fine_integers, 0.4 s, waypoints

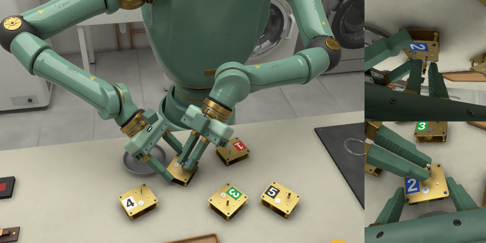R 525 -221 824, 51 57 -65, 75 -66 0, 69. L 545 -200 849, 35 -60 -72, 86 51 0, 12. Camera 1077 -355 1478, -71 19 -67, 26 97 0
52496,-22122,82433,-23494,-10560,-10889,6941,54500,-20029,84888,12014,21073,-4929,1248

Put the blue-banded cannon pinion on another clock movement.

52481,-22112,82463,-23496,-10575,-10900,5957,54778,-20512,86317,12066,21102,-4827,1248
